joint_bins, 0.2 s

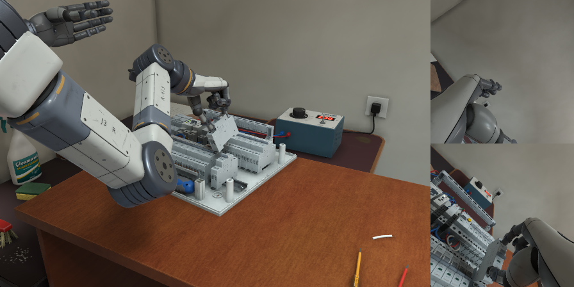R joints 34 13 -30 94 -14 -81 33, 579 -160 155, 26 -26 -93, 94 -14 30, 23, tips 15 23 124, 16 76 125, 6 45 63, -10 43 56, -22 42 51. L joints 10 19 -15 137 8 -40 111, 466 56 394, 51 -84 17, -85 -52 -3, 96, tips 15 12 123, 21 -106 124, 4 -106 125, -13 -107 122, -28 -104 102. Torso joints 572. Camera -150 -567 473, 79 45 -41, 49 -87 0

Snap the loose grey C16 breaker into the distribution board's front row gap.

132 125 124 121 124 123 125 21 128 128 128 128 128 128 128 128 128 128 128 128 128 128 128 128 128 128 128 128 128 128 255 128 128 128 128 128 128 128 128 128 128 128 128 128 128 128 128
